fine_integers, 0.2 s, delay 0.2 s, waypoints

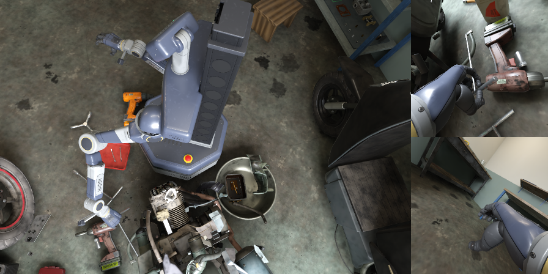R 509 -252 420, 55 -11 -83, 81 -17 56, 70, tips 14 5 125, 21 90 126, 4 90 125, -12 90 121, -27 90 109. L 241 566 97, 19 -17 -97, 82 -51 25, 0, tips 17 -37 107, 22 -57 108, 6 -45 63, -11 -43 56, -22 -42 51. Base. Camera -110 610 1641, -2 -38 -92, -97 -22 11
50928,-25203,41996,20372,16635,5143,6988,1449,477,12468,2131,8956,12574,376,8974,12510,-1248,9025,12126,-2711,8993,10892,24126,56595,9675,25364,14063,1252,0,1664,-3727,10662,2236,-5713,10808,639,-4501,6283,-1055,-4277,5624,-2195,-4162,5137,0,0,0

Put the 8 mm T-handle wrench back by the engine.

50905,-25261,41992,20411,16643,5129,7092,1436,405,12483,2126,8950,12577,371,8970,12515,-1252,9012,12127,-2734,9171,10880,22987,58045,9919,25374,14032,1277,9,2178,-5045,9932,2106,-4487,9985,638,-4503,6274,-1076,-4301,5592,-2155,-4158,5135,-15,-40,-1
